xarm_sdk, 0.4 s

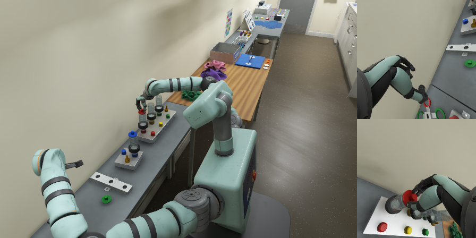R 624 -356 1001, 0 -1 -100, 94 -34 0, 25, tips 13 21 105, 18 58 105, 4 58 106. L 575 295 1076, 0 0 -100, -90 44 0, 29, tips 13 -11 91, 13 -68 92, 5 -36 62. Base. Camera -52 687 1764, 33 -76 -56, -91 -40 2
right.set_servo_cartesian([623.7, -355.5, 1001.4, 179.8, 0.4, 70.3])
right.set_gripper_position(266)
right.move_thumb(13.2, 20.6, 104.7)
right.move_index(18.0, 58.4, 105.4)
right.move_middle(3.6, 58.5, 105.7)
left.set_servo_cartesian([575.0, 295.1, 1076.3, 179.9, 0.1, -116.0])
left.set_gripper_position(302)
left.move_thumb(13.0, -10.7, 90.9)
left.move_index(12.9, -67.6, 91.6)
left.move_middle(5.2, -36.3, 61.9)
base.move(0.0, 0.0, 0.0)

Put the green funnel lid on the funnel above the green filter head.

right.set_servo_cartesian([624.7, -328.6, 1022.6, 179.9, 0.4, 72.5])
right.set_gripper_position(289)
right.move_thumb(12.2, 19.7, 104.7)
right.move_index(18.0, 58.9, 105.4)
right.move_middle(3.6, 59.6, 105.7)
left.set_servo_cartesian([574.9, 295.0, 1076.3, 179.9, 0.1, -116.0])
left.set_gripper_position(301)
left.move_thumb(12.9, -10.2, 90.8)
left.move_index(13.0, -68.3, 92.0)
left.move_middle(5.2, -36.3, 62.1)
base.move(-0.1, 0.1, 0.0)
